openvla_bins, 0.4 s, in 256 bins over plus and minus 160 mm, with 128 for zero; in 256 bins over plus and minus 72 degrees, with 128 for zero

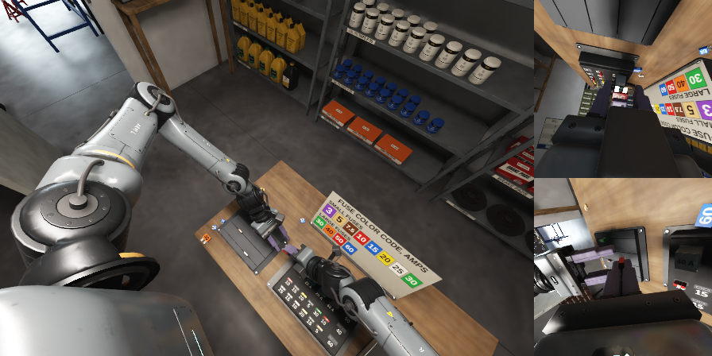R 77 245 741, -48 -9 87, 48 81 35, 8. L 48 224 766, 49 79 38, 71 -61 34, 41. Base. Camera 892, 0 -48 -88

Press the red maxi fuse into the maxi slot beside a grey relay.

181 176 106 90 144 166 0 160 140 130 127 82 115 111 128 128 128
